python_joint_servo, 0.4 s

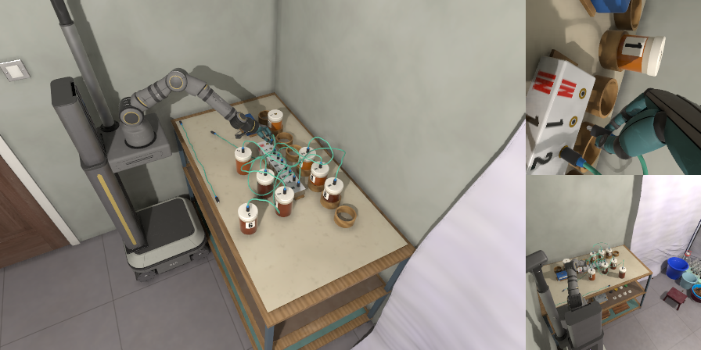R joints 10 54 -23 82 -70 -26 8, 641 -243 102, 42 -59 -69, 76 64 -9, 2, tips 15 30 105, 13 51 107, 5 38 52. Torso joints 567. Base. Camera 58 -1353 1187, 30 61 -73, 90 -43 0
arm.servo_j([0.170, 0.936, -0.396, 1.426, -1.213, -0.456, 0.131])
arm.gripper.move(0.002)
arm.move_thumb(0.015, 0.030, 0.105)
arm.move_index(0.013, 0.051, 0.107)
arm.move_middle(0.005, 0.038, 0.052)
torso.move(0.567)
base.move(0.000, 0.000, 0.000)

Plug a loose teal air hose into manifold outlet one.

arm.servo_j([0.153, 0.952, -0.411, 1.480, -0.982, -0.497, -0.097])
arm.gripper.move(0.000)
arm.move_thumb(0.015, 0.042, 0.101)
arm.move_index(0.015, 0.038, 0.102)
arm.move_middle(0.005, 0.038, 0.053)
